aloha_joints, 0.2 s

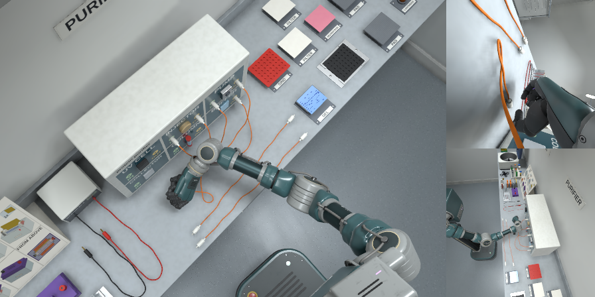R joints 41 5 -34 55 82 -73 -144, 600 114 32, 48 58 -65, -77 64 0, 14, tips 17 26 106, 17 68 107, 6 43 74, -10 40 66, -21 39 60. Torso joints 795. Base. Camera 292 161 1483, 20 -19 -96, -66 -76 1
[0.713, 0.080, -0.599, 0.953, 1.433, -1.274, -2.513, 0.15, 0.017, 0.026, 0.106, 0.017, 0.068, 0.107, 0.006, 0.043, 0.074, -0.010, 0.040, 0.066, -0.021, 0.039, 0.060, 0.795, 0.000, 0.000, 0.000]

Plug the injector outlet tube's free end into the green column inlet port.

[0.708, 0.077, -0.593, 0.910, 1.441, -1.271, -2.574, 0.14, 0.017, 0.026, 0.106, 0.017, 0.068, 0.107, 0.006, 0.043, 0.075, -0.010, 0.040, 0.066, -0.021, 0.039, 0.059, 0.795, 0.000, 0.000, 0.000]
